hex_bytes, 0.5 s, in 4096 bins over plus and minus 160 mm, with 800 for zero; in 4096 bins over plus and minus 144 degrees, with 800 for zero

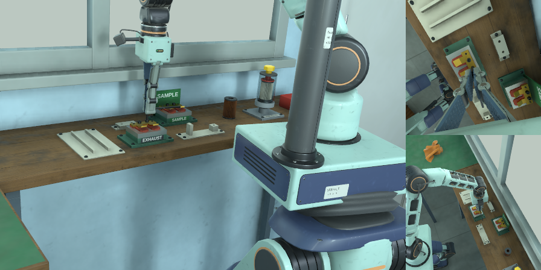R -107 367 1185, -1 100 0, -44 -1 90, 4. Camera 454, 3 35 94, 100 -8 0

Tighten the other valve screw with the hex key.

8147CD8038037FEB2AFFF
